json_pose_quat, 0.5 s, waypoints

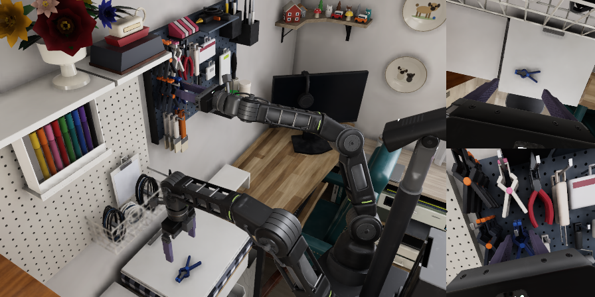R 732 -87 1465, 100 0 0, 0 -100 2, 43. L 549 199 1067, 0 0 -100, 0 -100 0, 110. Camera -4 835 2064, 42 -69 -59, -85 -53 0
{"right": {"position": [0.732, -0.087, 1.465], "rotation": [0.006, 0.708, 0.005, 0.706], "gripper": 0.043}, "left": {"position": [0.549, 0.199, 1.067], "rotation": [0.000, 1.000, 0.000, -0.001], "gripper": 0.110}}

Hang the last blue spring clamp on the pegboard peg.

{"right": {"rotation": [0.009, 0.711, 0.010, 0.703], "gripper": 0.058}, "left": {"rotation": [0.000, 1.000, 0.000, 0.000]}}
